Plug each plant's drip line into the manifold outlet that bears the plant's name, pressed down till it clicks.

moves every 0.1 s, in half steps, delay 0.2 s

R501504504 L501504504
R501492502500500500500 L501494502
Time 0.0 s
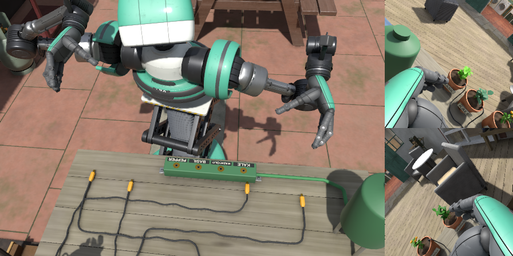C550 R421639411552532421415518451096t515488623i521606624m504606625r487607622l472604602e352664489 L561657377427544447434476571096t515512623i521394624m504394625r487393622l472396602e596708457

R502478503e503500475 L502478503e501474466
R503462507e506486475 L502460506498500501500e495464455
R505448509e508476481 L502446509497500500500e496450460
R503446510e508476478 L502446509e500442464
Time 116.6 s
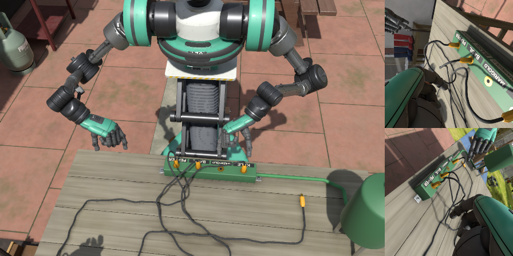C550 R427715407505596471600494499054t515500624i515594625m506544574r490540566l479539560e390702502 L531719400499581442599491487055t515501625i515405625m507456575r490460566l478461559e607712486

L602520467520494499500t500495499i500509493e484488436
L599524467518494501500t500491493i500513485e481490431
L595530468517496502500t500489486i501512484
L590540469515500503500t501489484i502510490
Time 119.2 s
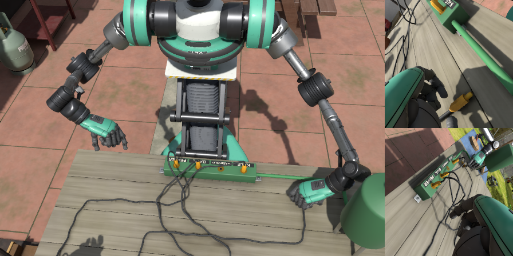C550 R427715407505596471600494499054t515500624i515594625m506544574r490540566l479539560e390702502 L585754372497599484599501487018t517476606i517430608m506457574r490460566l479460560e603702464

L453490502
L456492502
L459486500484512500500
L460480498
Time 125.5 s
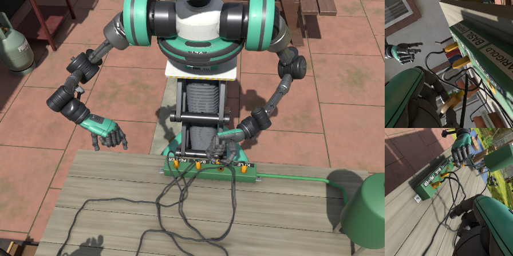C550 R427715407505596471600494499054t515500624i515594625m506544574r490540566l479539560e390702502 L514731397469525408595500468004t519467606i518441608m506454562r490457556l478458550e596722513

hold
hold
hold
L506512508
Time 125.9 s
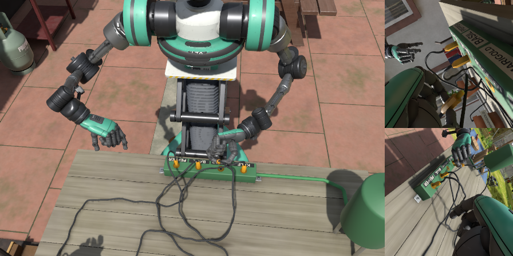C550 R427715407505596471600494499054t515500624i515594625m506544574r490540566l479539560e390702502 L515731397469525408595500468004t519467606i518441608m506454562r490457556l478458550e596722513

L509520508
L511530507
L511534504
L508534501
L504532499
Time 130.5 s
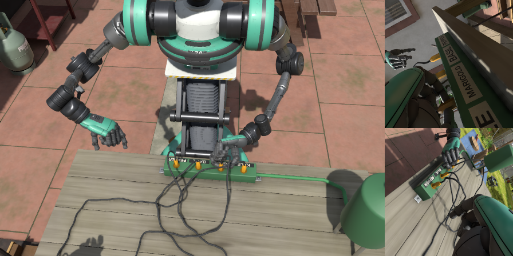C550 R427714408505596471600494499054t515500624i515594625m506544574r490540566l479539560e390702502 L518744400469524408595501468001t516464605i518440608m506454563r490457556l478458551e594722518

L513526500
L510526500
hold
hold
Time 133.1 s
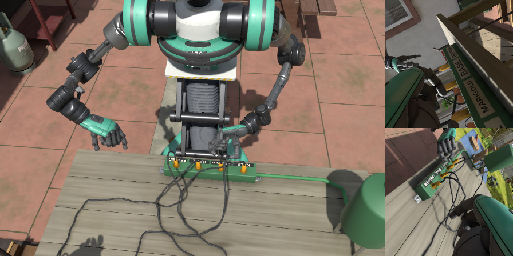C550 R427714407505596471600494499054t515500624i515594625m506544574r490540566l479539560e390702502 L519742412469525408595500468030t516483608i515422611m506455569r490458560l478460555e597717528

Lt503510507i501494504r500500502
Lt501505503i500498501m500500501r500500502
Lt500502501l500500501
Lt499501500
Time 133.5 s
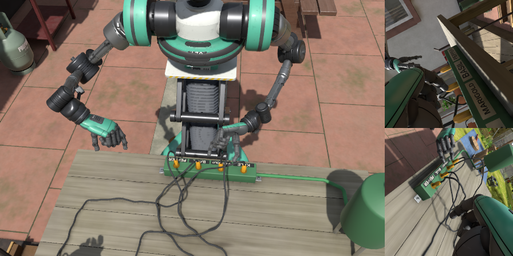C550 R427715407505596471600494499054t515500624i515594625m506544574r490540566l479539560e390702502 L520742413469525408595500468053t517500624i515407625m506456574r490460565l479461558e597716530

Lt498500500
L506492508503500500500
L509474505507500499500t499500500
L520454489512498498500
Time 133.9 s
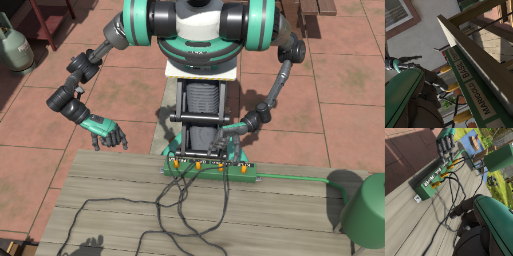C550 R427715407505596471600494499054t515500624i515594625m506544574r490540566l479539560e390702502 L520741413469526408595500468054t515501624i515406625m506456574r490460566l479461559e597716530

L530436471516498498500
L543434463520498497500e512526383
L552438463523496497500e508524381
L560442473523496497500e511512386
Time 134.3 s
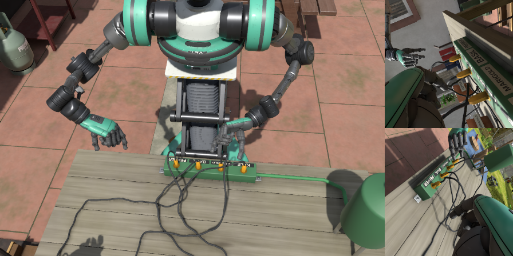C550 R427715407505596471600494499054t515500624i515594625m506544574r490540566l479539560e390702502 L524729408470535411595501469054t515501624i515406625m506456574r490460566l479461559e603713524

L567444482523496497500e518500391
L575446494524496498500e521490399
L579452503526496497500e525484403
L574454510523494497500
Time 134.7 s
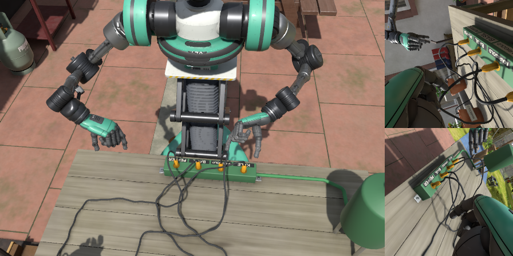C550 R427715407505596471600494499054t515500624i515594625m506544574r490540566l479539560e390702502 L536715401473550418596503471054t515501624i515406625m506456574r490460566l479461559e608712513

L564458516517494499500
L548468515511496501500
L536474507506496501500
L524480501
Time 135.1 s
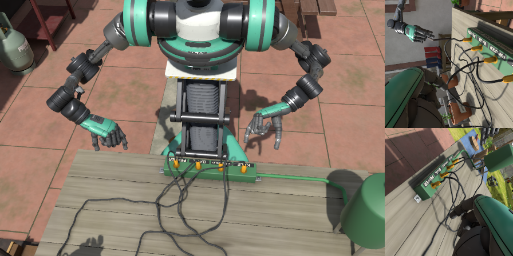C550 R427715407505596471600494499054t515500624i515594625m506544574r490540566l479539560e390702501 L550706402477563426596504474054t515501624i515406625m506456574r490460566l479461559e613708509

hold
hold
hold
hold
hold
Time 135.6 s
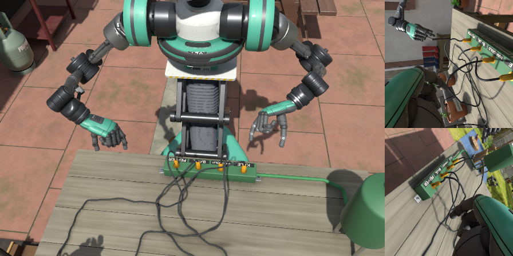C550 R427715407505596471600494499054t515500624i515594625m506544574r490540566l479539560e390702501 L552704402478565428597504475054t515501624i515406625m506456574r490460566l479461559e614707508

hold
L508486501
hold
hold
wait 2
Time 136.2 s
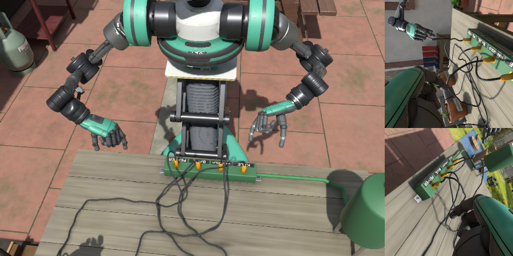C550 R427715407505596471600495499054t515500624i515594625m506544574r490540566l479539560e390702501 L552704402478565428597504475054t515501624i515406625m506456574r490460566l479461559e614707507

hold
hold
hold
hold
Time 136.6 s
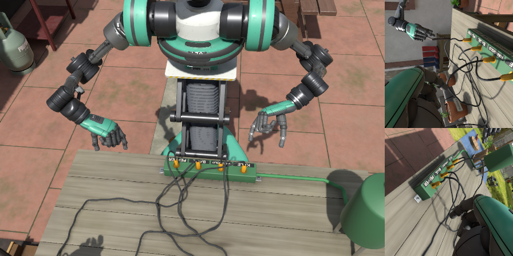C550 R427715407505596471600495499054t515500624i515594625m506544574r490540566l479539560e390702501 L552704402478565428597504475054t515501624i515406625m506456574r490460566l479461559e614707507

hold
hold
hold
hold
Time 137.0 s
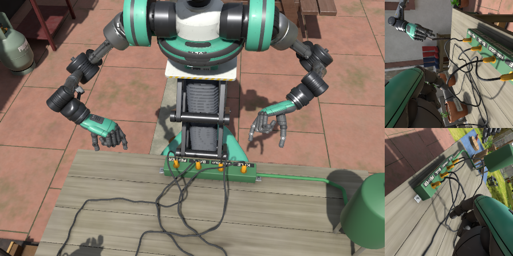C550 R427715407505596471600494499054t515500624i515594625m506544574r490540566l479539560e390702501 L552704402478565428597504475054t515501624i515406625m506456574r490460566l479461559e614707507

done
